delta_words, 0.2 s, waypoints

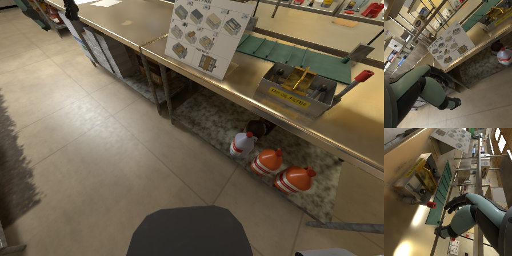R 569 147 281, 59 75 28, -40 -3 92, 44, tips 12 11 105, 20 67 106, 6 67 106. L -238 79 290, 0 100 0, -35 0 -94, 40, tips 13 -13 105, 20 -66 105, 5 -65 105. Base. Camera 1287, 1 83 56, 100 -1 0

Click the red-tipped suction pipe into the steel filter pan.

R right 2 up 7 near 11 tipnear 1 open 1t500500500i500500500 L right 0 tipaway 0 open 1t500500500i500500500m500500500 B500500500
